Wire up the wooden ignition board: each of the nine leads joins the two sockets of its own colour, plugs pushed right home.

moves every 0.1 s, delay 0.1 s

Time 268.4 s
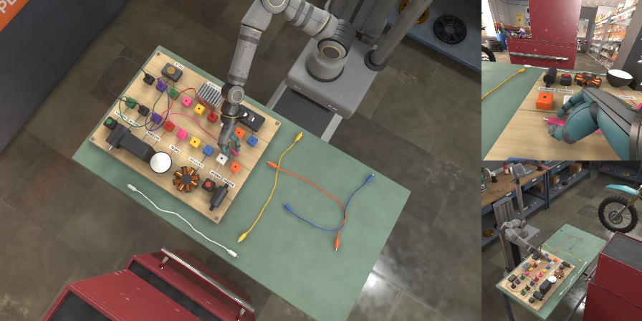C576 R497788325542576450423500436013t513521604i513557605m505536562e528716427

Rt500499500i500504500
hold
hold
hold
R498503499500494500500i499504501
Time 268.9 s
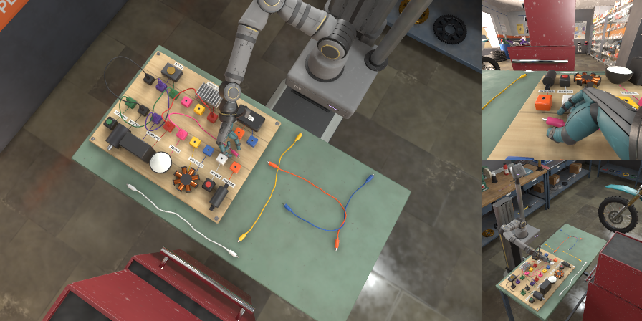C576 R497788326546571446423500436016t513519605i513559605m505537562e526723433

R498505500500490500500t500504500i499500501
R498506500500490500500t500506500i499496500
Ri500494500
Rt499505500i500493500
Rt499505500i500493500
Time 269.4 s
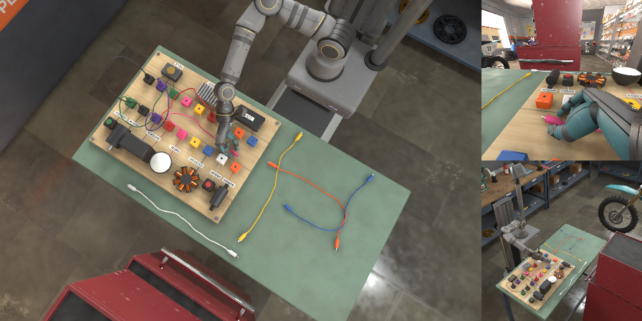C576 R496789326550570450430499429010t514523605i513556606m505537562e525728433

R501503500t499505500i500492499
Rt499505500i501491499
Rt499505499i501492499
Ri501495499
Rt500512496i502489495m500500498
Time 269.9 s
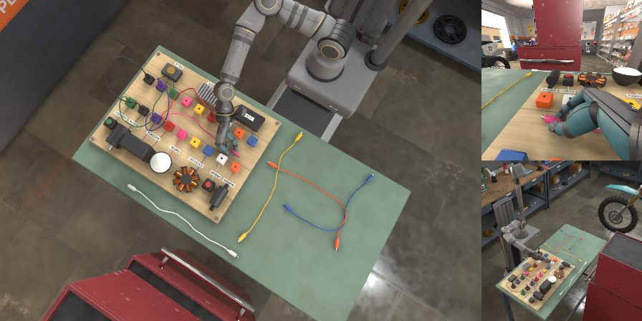C576 R496789326550570450430499429003t514528605i513549606m505537562e525728433

Rt501519493i503482492m500500497
Rt501521491i504480490
Ri503480491m500500497
hold
Rm500500497
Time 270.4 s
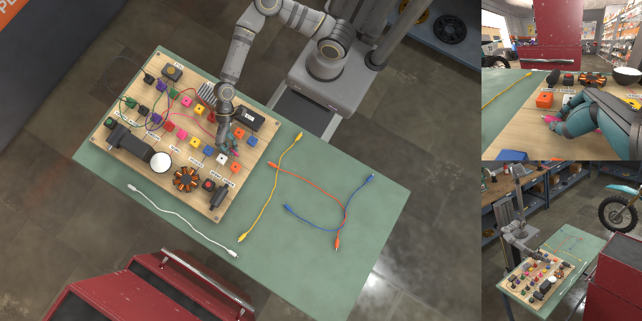C576 R496789326550570450430499429001t514529604i514548605m505537559e525728433

hold
hold
R500497499m500500498
R500491499
R500481499501499500500t500517494i502482493m500500498
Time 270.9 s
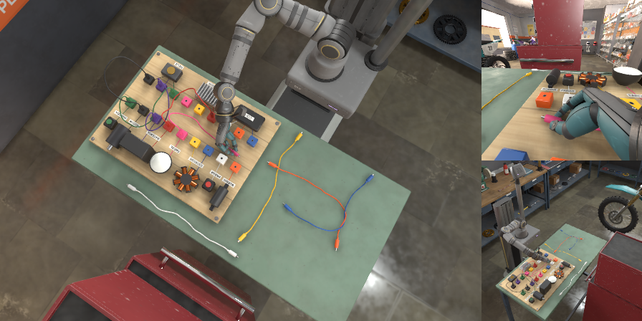C576 R496789326550570450430500429001t514529604i515548606m505537555e525728433

R500472499502499502500t500511497i500488496m500500498e506482500
R499462500505496506500t501508498i501490497m500501498
R498454501509493511500t501509497i502490496
R495450505513491515500
R492449508514490517500
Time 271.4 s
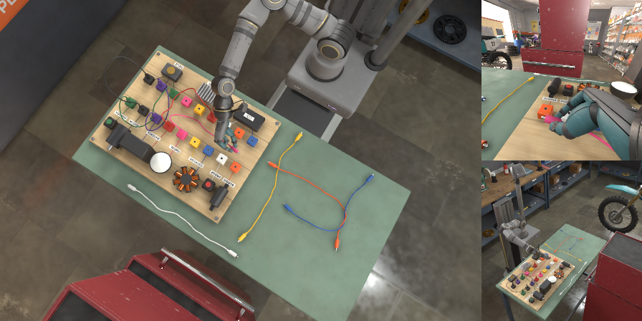C576 R496776327548577457433500425002t513528605i513549606m505538553e528720432

R488451513514490518500
R484454516514489519500
R481457520513489520500
R479460522513489520500
R477464526512489520500
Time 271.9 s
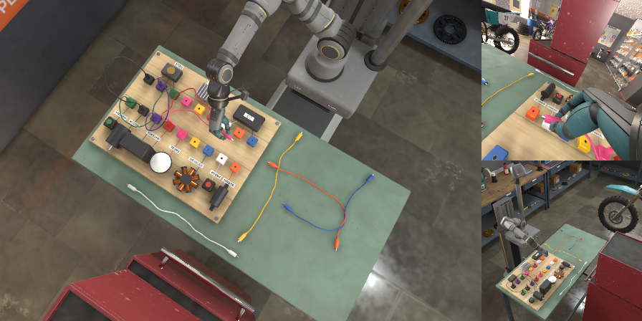C576 R490758333530593479445499417002t513528604i514549605m505538553e535705427

R474469528512489520500
R472476531511489521500
R470482533510490521500
R468489535509490521500
R468494536509490522500e504501513
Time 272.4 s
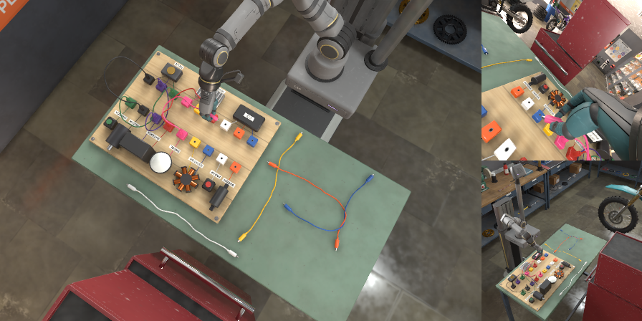C576 R479748346505600497458500409002t513528604i514549605m505538553e540700427

R467498537509489522500t502510497i501491497
R467500537508489522500
R467501537507489522500
R468502537506490523500
R469507536506490523500
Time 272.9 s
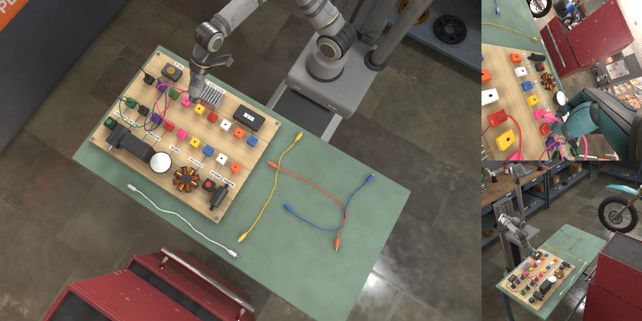C576 R465747361475597507472500404002t514528604i513549605m505538553e541701433

R471514534505490523500
R476527528504490523500
R482538521504490523500
R491546513503489524500
R497550507503490523500
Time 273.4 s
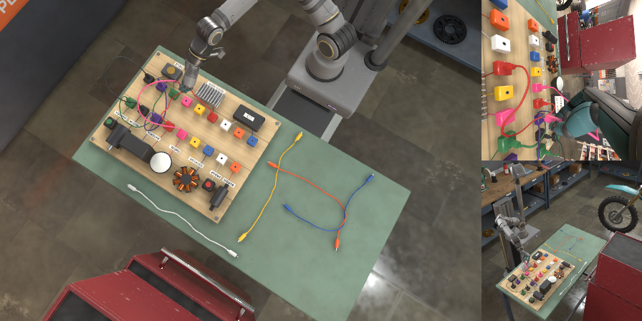C576 R454755374445583508485500401002t514528604i513549605m505538553e543705442

R501548502501491518500
R502543500501494513500
R501532499
R501522499
R501513499
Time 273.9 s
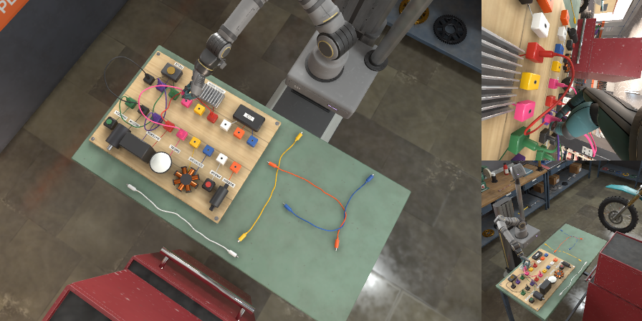C576 R454772375429570504495500400002t514528604i513549605m505538553e543707444

R500508500
hold
hold
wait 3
R500502499
R501505498501499500500
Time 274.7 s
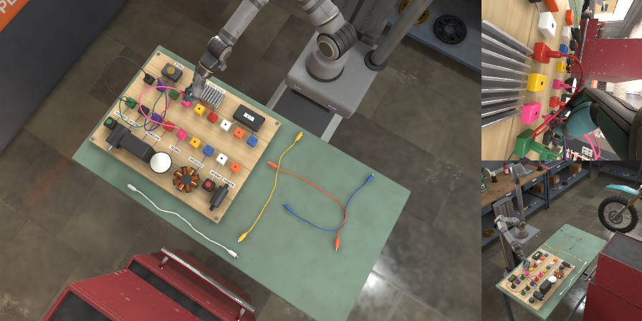C576 R454775375428570504495500400002t514528604i513549605m505538553e542707443

R501507498
R501508498
R500507499t499510497i502490497
R500507499
R500506500
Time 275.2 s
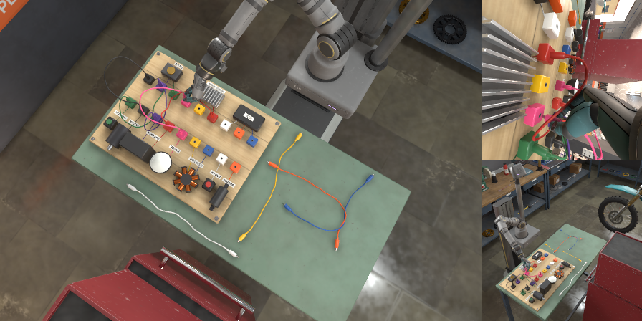C576 R454777374428570504496501400002t514528604i513549606m505538553e541707442

R500506500501499500500
R501507501501493499500
R500506502501485499500t500511497i501488496
R498505505500479500500t502513496i502486495
R497503507500476500500t503514495i503484494
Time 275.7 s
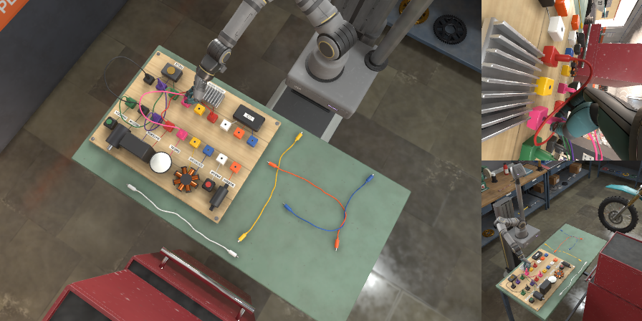C576 R455779374429570500502502400002t511529604i513549606m505538553e540714447

R497503507499475500500t503516494i503482492
R497504505500474500500t503518493i503480491
R497505504499475500500t503519492i504478490
R498505503500478500500
R499505502500491500500
